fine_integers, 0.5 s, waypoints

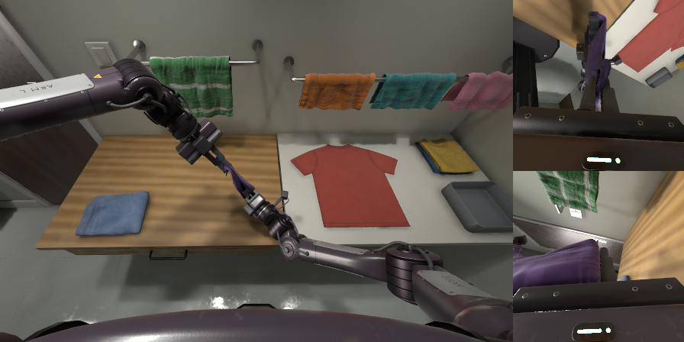R 544 68 948, 70 70 14, 29 -10 -95, 5. L 506 94 1100, -11 -55 -82, 61 -69 38, 7. Base. Head 0 52. Camera 131 1 1553, 61 0 -79, 0 -100 0
54405,6801,94759,-14419,3770,-8727,505,50646,9438,109987,24623,8040,-3940,668,0,0,0,16,9070

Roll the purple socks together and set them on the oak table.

54431,6785,94822,-11897,8082,-3181,690,50021,10264,107981,23703,7061,-2674,628,0,-4,-2,17,9054
